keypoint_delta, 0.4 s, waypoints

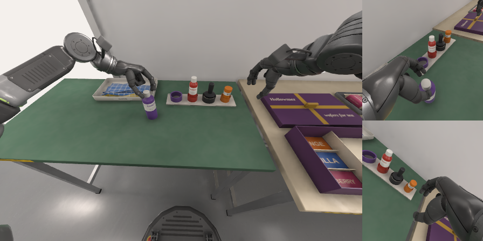R 255 239 355, -2 98 18, -7 -18 98, 51, tips 15 14 125, 24 79 125, 7 79 125, -10 40 66, -22 39 59. L -137 286 405, 40 88 -26, -54 0 -84, 45, tips 15 -17 124, 23 -77 125, 7 -77 125, -10 -40 66, -21 -39 60. Base. Camera 1272, 0 75 66, 100 0 0

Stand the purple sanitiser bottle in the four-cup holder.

R501500500498500505499501496t500500500m500500500r500500500l501499499 L549484465401529560406529568t500500500i500500499m500500500r500500500l500500500 B500500500
